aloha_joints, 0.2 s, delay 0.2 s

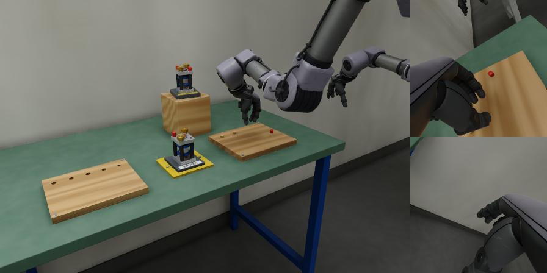R joints 20 0 75 163 55 -172, 612 -204 945, 5 -22 -97, 99 -12 7, 96, tips 15 -12 123, 26 105 124, 5 106 125, -16 106 122, -40 102 103. L joints 14 12 86 43 -82 -60, 508 258 948, 0 1 -100, -50 87 0, 23, tips 15 -27 124, 22 -66 125, 5 -66 125, -11 -40 66, -27 -38 59. Torso joints 644. Base. Camera -517 721 1365, 88 -25 -40, -28 -96 -3
[0.253, 0.202, 1.503, 0.753, -1.430, -1.054, 0.24, 0.015, -0.027, 0.124, 0.022, -0.066, 0.125, 0.005, -0.066, 0.125, -0.011, -0.040, 0.066, -0.027, -0.038, 0.059, 0.348, 0.000, 1.308, 2.839, 0.968, -3.006, 1.00, 0.015, -0.012, 0.123, 0.026, 0.105, 0.124, 0.005, 0.106, 0.125, -0.016, 0.106, 0.122, -0.040, 0.102, 0.103, 0.644, 0.000, 0.000, 0.000]

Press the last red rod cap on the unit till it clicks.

[0.385, -0.003, 1.249, 0.614, -1.452, -1.310, 0.25, 0.015, -0.027, 0.124, 0.022, -0.066, 0.125, 0.005, -0.066, 0.125, -0.011, -0.040, 0.066, -0.027, -0.038, 0.059, 0.347, 0.000, 1.309, 2.840, 0.968, -3.006, 1.00, 0.015, -0.012, 0.123, 0.026, 0.105, 0.124, 0.005, 0.106, 0.125, -0.016, 0.106, 0.122, -0.040, 0.102, 0.103, 0.644, 0.000, 0.000, 0.000]
